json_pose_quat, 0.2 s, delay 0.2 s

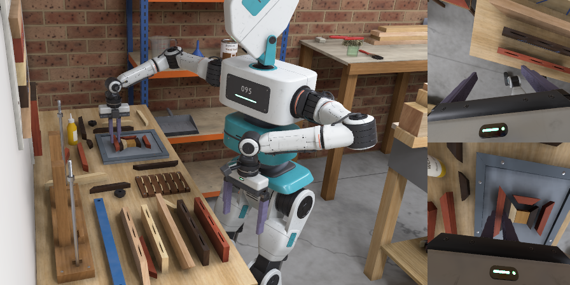R 279 -644 48, 0 0 -100, -91 41 0, 19. L 400 250 138, 0 0 -100, 0 -100 0, 128. Base. Camera 1347 1035 957, -65 -64 -42, -72 69 6
{"right": {"position": [0.279, -0.644, 0.048], "rotation": [0.001, 0.542, -0.840, -0.002], "gripper": 0.019}, "left": {"position": [0.400, 0.250, 0.138], "rotation": [0.000, 1.000, 0.001, 0.000], "gripper": 0.128}, "base": [0.000, 0.000, 0.000]}

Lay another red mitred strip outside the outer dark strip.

{"right": {"position": [0.296, -0.651, 0.038], "rotation": [0.002, 0.542, -0.840, -0.003], "gripper": 0.034}}
